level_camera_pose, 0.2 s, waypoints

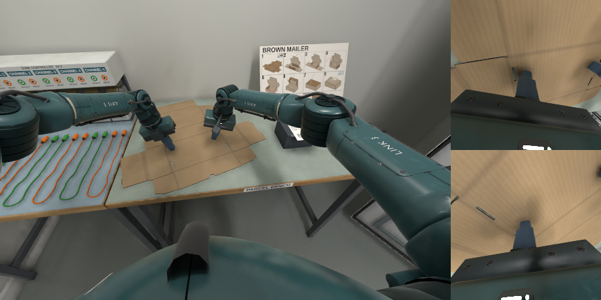R -46 467 539, -26 95 17, -97 -26 -5, 0. L -209 468 476, 27 96 4, 95 -27 13, 0. Base. Head -8 46. Camera 1334, 0 71 70, 100 0 0
R488617385474595517403474495000 L448617369527596504595473513000 B500500500 E500500

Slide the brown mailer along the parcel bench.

R489619383474595516403475496000 L448619368527596504595473513000
